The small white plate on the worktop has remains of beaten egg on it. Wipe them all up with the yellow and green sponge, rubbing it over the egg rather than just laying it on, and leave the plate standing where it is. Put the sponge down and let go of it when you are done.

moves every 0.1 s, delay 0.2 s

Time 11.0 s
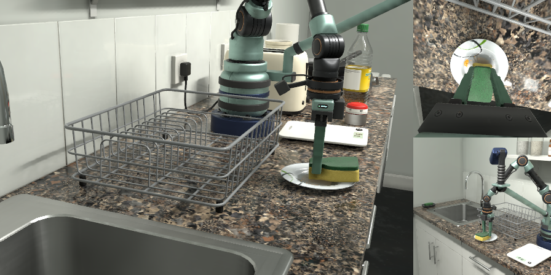C516 R558580481500600500513500599038

R496507500500479500500
R488505496500491500500
R482502492500497500500
R482501489
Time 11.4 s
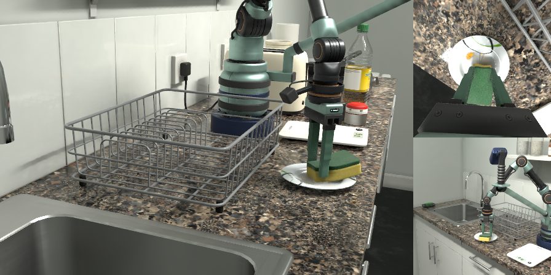C516 R558582481500600500469500595038

R486501489
R492501493
R496501497
R499501499
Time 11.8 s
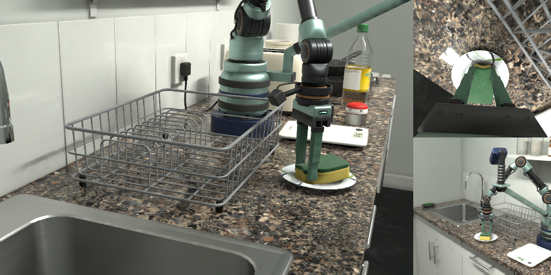C516 R551583477500600500468500595038

hold
hold
R508497499500492500500
R516494500500481500500
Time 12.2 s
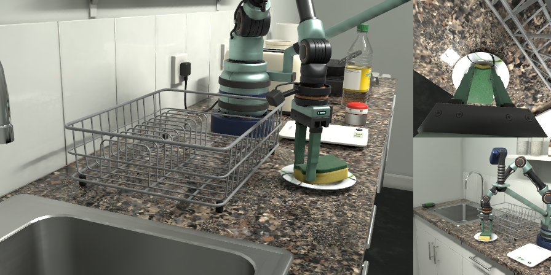C516 R551583477500600500468500595038

R523496503500470500500
R524500507500465500500
R515504505500475500500
R502506499
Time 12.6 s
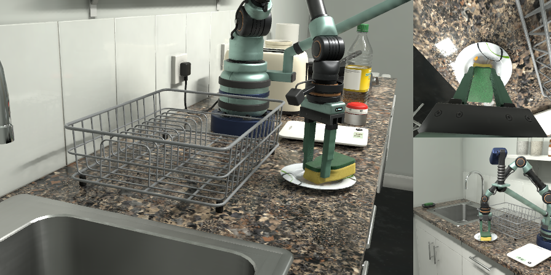C516 R558581477500600500440500580038

R491505492
R484503488
R482501489
R484501492
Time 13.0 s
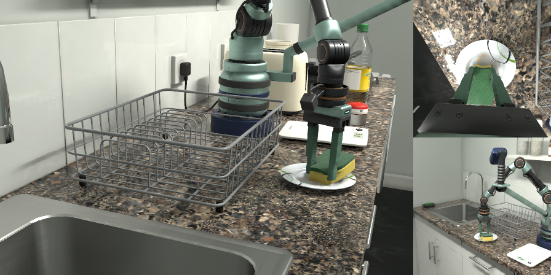C516 R558583476500600500428500570038

R490501496
R497500499500499500500
R505497503500491500500
R513494507500482500500
